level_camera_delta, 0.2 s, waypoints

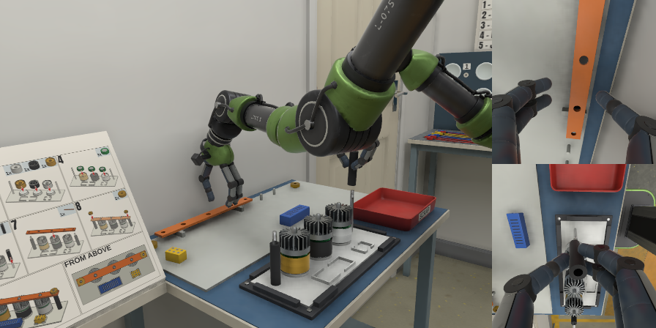R 218 209 835, 0 100 0, 82 0 -58, 7, tips 0 -12 145, 12 13 146, -12 11 146. L -74 324 963, 4 100 -3, -75 5 66, 55, tips 0 37 145, 12 -36 147, -12 -36 146. Base. Camera 375, -1 24 97, 100 4 0

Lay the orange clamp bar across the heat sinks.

R500503499499500497493t500508497i500492497m500495498 L500500500500500500501t500500501i500500500m500500500 B500500500
